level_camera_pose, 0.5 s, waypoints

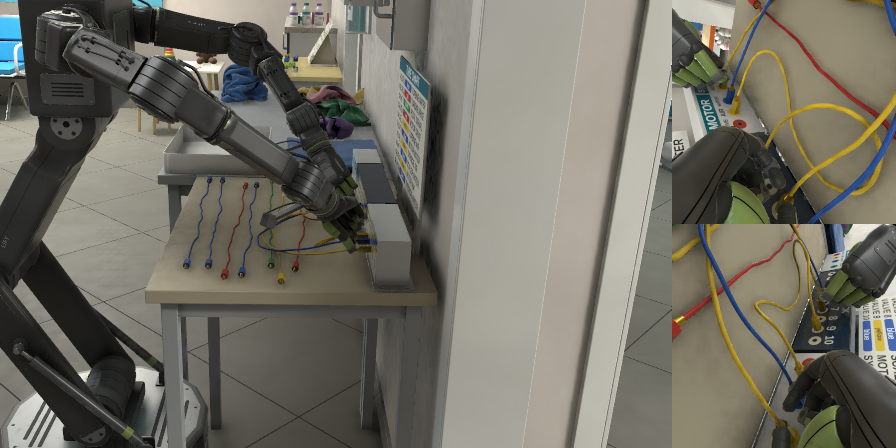R 59 556 1382, 60 80 -1, 0 1 100, 5, tips 17 32 106, 18 62 108, 6 43 74, -10 40 66, -21 39 59. L 43 549 1628, 57 79 21, -8 -21 98, 6, tips 17 -32 106, 18 -62 108, 6 -43 74, -10 -40 66, -22 -39 59. Base. Camera 597, 1 34 94, 100 -3 0
R515639596560580499500501600005t500500500i500500500m500500500r500500500l500500500 L511637657557579521492479598006t500500500i500500500m500500500r500500500l500500500 B500500500

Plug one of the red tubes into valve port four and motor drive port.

R506631592548581467557500582006 L496630686541579545439488578006t500500501m500499499l501500500
